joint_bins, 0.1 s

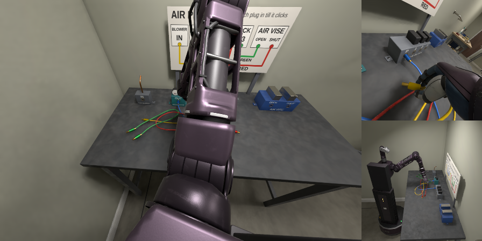R joints -8 131 -61 118 -95 45 -13, 140 -560 86, 12 -10 -99, -84 -53 -5, 9, tips 12 28 104, 20 50 106, 6 47 105, -9 36 47, -18 35 43. Torso joints 662. Base. Head -71 48. Camera 75 -78 531, 22 -63 -74, -95 -32 0

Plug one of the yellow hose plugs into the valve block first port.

128 128 128 129 128 128 129 0 128 128 128 128 128 128 128 128 128 128 128 128 128 128 128 128 128 128 119 128 128
